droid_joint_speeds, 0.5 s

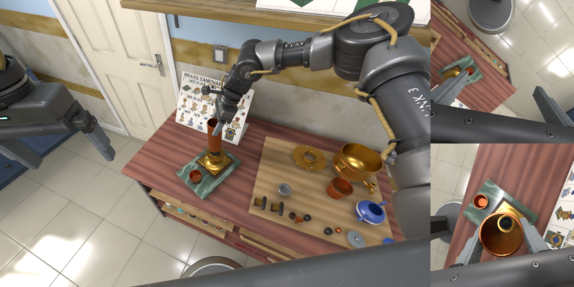R joints 105 16 -120 83 -44 24 -104, 603 -72 1066, 1 37 -93, 100 -3 0, 58. L joints 143 36 -96 138 -72 48 -162, 325 208 1302, 0 0 -100, 0 100 0, 110. Torso joints 844. Camera 127 -10 1536, 64 -9 -77, -13 -99 0

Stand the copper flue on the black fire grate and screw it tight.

[-0.04, 0.00, -0.01, 0.00, 0.02, -0.03, -0.01, 0.57, 0.00, 0.00, 0.00, 0.00, 0.00, 0.00, 0.00, 0.00, 0.000]
